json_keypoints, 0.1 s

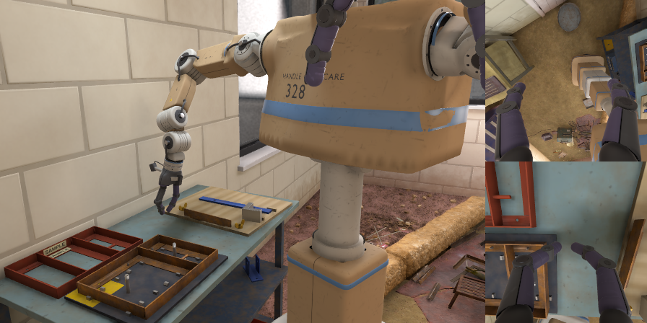R 189 -542 945, 13 -20 -97, -93 -36 -5, 14, tips 0 -15 146, 0 15 147. L 424 329 1388, 0 0 -100, 0 -100 0, 126, tips 0 75 146, 0 -74 147. Base. Camera 703 485 1391, -61 -75 -25, -77 64 -1
{"right": {"points": [174.0, -518.8, 1061.6, 205.4, -536.2, 945.9, 173.6, -548.3, 944.1], "thumb": [0.0, -15.2, 145.9], "index": [0.0, 15.5, 147.0]}, "left": {"points": [424.4, 328.5, 1507.6, 424.5, 255.7, 1387.4, 424.5, 401.8, 1387.8], "thumb": [0.0, 74.6, 146.0], "index": [0.0, -74.1, 146.5]}, "base": [0.0, 0.0, 0.000]}

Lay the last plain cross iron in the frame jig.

{"right": {"points": [126.6, -522.9, 1060.1, 153.9, -547.6, 944.6, 121.4, -559.0, 944.5], "thumb": [0.0, -15.4, 146.0], "index": [0.0, 16.2, 146.1]}, "left": {"points": [424.4, 328.6, 1507.6, 424.4, 255.8, 1387.4, 424.5, 401.9, 1387.7]}, "base": [0.1, 0.1, 0.000]}
